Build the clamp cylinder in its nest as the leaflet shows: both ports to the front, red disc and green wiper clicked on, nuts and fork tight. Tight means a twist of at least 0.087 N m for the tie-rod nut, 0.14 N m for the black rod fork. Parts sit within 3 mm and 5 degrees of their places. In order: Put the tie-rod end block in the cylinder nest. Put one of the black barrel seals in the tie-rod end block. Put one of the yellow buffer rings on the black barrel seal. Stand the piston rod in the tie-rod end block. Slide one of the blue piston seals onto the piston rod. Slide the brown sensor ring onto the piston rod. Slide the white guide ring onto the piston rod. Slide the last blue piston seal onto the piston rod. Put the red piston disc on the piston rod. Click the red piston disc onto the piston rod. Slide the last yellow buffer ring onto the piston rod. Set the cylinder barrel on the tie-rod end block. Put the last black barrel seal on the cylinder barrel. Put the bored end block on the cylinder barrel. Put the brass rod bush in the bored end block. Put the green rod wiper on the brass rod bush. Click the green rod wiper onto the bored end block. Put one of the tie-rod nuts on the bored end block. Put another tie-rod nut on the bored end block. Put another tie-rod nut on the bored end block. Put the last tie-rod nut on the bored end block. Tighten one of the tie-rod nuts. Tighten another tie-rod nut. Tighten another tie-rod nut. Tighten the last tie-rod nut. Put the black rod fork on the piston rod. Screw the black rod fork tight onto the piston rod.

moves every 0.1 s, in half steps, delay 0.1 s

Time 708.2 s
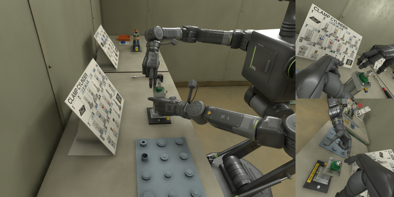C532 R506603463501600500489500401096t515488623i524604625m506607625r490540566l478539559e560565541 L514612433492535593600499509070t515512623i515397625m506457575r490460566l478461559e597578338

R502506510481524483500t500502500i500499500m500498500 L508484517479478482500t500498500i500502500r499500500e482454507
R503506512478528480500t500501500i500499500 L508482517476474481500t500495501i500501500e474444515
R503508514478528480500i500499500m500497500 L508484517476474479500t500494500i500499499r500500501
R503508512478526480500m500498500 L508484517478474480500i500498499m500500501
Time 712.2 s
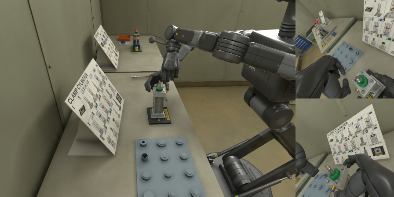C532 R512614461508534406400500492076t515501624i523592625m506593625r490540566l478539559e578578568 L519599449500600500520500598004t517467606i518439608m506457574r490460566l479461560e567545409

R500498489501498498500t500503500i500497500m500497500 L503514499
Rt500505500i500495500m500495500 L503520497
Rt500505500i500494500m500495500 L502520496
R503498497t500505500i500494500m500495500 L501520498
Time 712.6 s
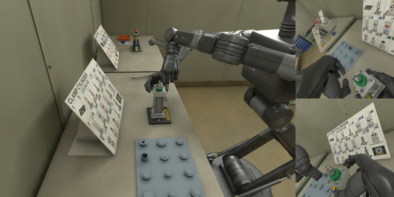C532 R511614460509534406400501491069t515505624i523589625m506589625r490540566l478539559e577578567 L519603449500600500520500598005t517467607i518439608m506457575r490460567l479461560e567546409

Rt500505500i500495500m500495500 L503518499e496522498
Rt500505500i500495500m500495500 L503518499e495524502
Rt500505500i500495500m500495500 L503520499e496526500
Rt500505500i500495500m500495500 L503520499
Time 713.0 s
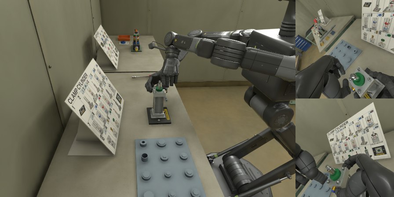C532 R512614460509534407400501491058t515510624i523582625m506584625r490540566l478539559e577578567 L519607449500600500520500598005t517467607i518439608m506457575r490460567l479461560e566550409

Rt500499500i501500500m500495500 L503518499
Rt500501500i500499500m500499500 L501510498
Rt500515499i499493500m500494499r500500498l501500499
Rt501529495i499486498m500488497r500500497l501500497
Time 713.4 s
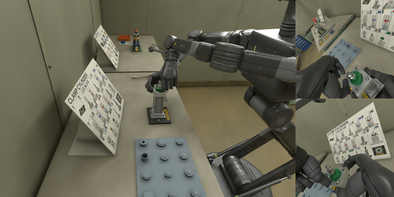C532 R511615460509534406400501491056t515510624i524581625m506581626r490540566l478539559e577578567 L519610449500600500520500598005t517467607i518439608m506457575r490460567l479461560e566553409

Rt502537491i499482497m500483495
Rr500500497
Rt503537490i498480496m499481495r500500497l500500498
R501496498l501500498
Rr500500497l501501498
Rr500500497l500501498
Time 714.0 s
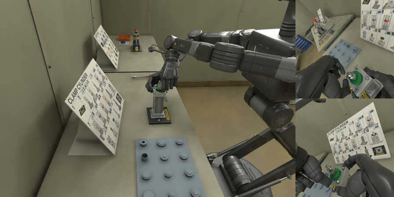C532 R512615460509534407400501491052t515513624i523580625m506580625r490540561l479539555e577578567 L519610449500600500520500598005t517467607i518439608m506457575r490460567l479461560e566553409

hold
R500496500i499481497r500501497l500500498 L503498499
hold
Rl500501498
hold
Rm500482495r499501499
L503502499
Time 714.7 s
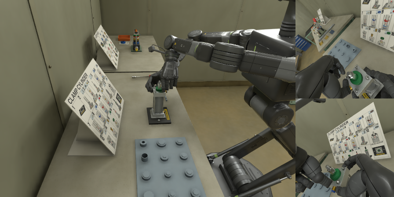C532 R511615460509534407400501491052t515513624i524580625m506580625r491541557l478541551e577578567 L519610450500600500520500598005t517467607i518439608m506457575r490460567l479461560e566553409

L503508499
Rr500502499 L501514498
L501516498
L503514499
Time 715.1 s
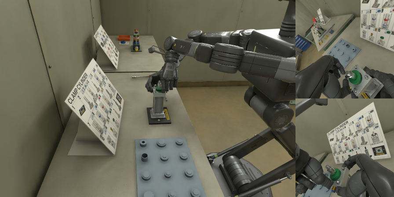C532 R511615460509534407400501491052t515513624i524579625m506580625r490542556l478541551e577578567 L519612450500600500520500598005t517467607i518439608m506457575r490460567l479461560e566554409

hold
hold
hold
Lt500495500i500505500
hold
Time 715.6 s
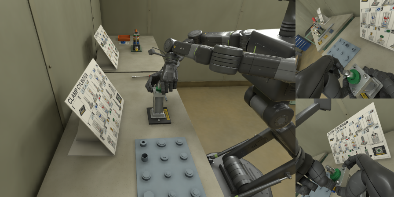C532 R511615460509534407400501491052t515513624i524579625m506580625r490543556l478541551e577578567 L519614450500600500520500598004t517467606i518439608m506457575r490460567l479461560e565555409

L501500498500504500500
L501500498500512500500t500501500i500499500
L502500496500534500500t501499498i501503498m500500499r500500498l500500499e497506472
L502500496500554500500m500500498l500500498
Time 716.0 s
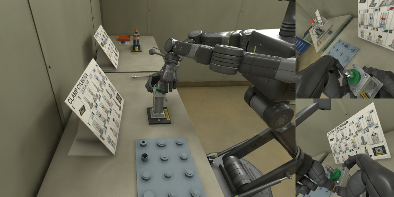C532 R511615460509534407400501491052t515513624i524579625m506580625r490543556l478541551e577578567 L519614450500600500525500597000t517464606i518441608m506457574r490460567l479461560e565555408

L502500496502568501500m500500497r500500497e499482445
L501498498502566501500r500499498l500500498
L503498499500544500500i500504499m500500498r500499498
Lt499498499m500500498
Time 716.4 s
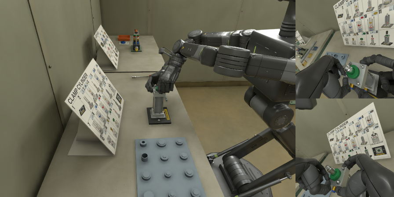C532 R511615460509534407400501491052t515513624i524579625m506580625r490543556l478541551e577578567 L518614449500600500564500577000t518464605i519442607m506457572r490460564l478461558e565553398

Lt499497499i500505498r500500499l501500499
Li501506498r500500499
Lt500496498m500500499r500500498l500499498
Li501507497
Lt500495498m500500498
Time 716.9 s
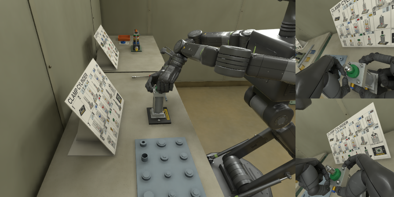C532 R511614460509534407400501491052t515513624i524579625m506580625r490543556l478541551e577578567 L518614449500600500566500575000t518464605i518442608m506457569r490459561l478460555e566552396

L503502499500508500500t501494498i502508496
L503502499500532500500t501494497r500499499l501500499
L503502499500556500500t501493497i502509495
L501502498500568500500i501510495m500499499
L501502498500562500500t500495498i501507497m500500499e511492444
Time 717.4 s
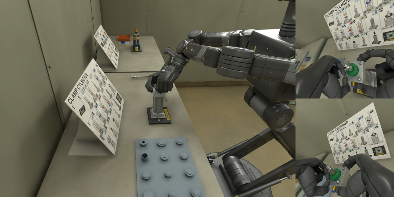C532 R511614460509534406400501491052t515513624i524580625m506580625r490543556l478541551e577578567 L518614449500600500580500560000t518463605i519442608m506457568r490459560l479460555e566551391

L503500499501538498500t500499500i501502500m500501500
L504500502501516498500t500501500i501499500m500501501
L504502502502502501500t500502500i500498500m500500501
L504502502502488501500t500503501i500497500
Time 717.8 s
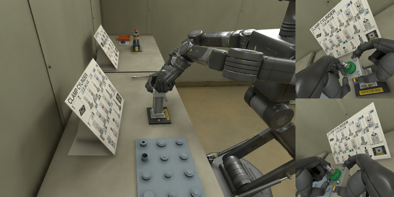C532 R511614460509534407400501491052t515513624i524580625m506580625r490543556l478541551e577579567 L518614449501600500594500534000t518463605i519442608m506457568r490458560l479460554e568550384

L503500499500454500500t500502500
L503500499500422500500
L504500500500408500500e488514584
L504500500500404500500i499499501
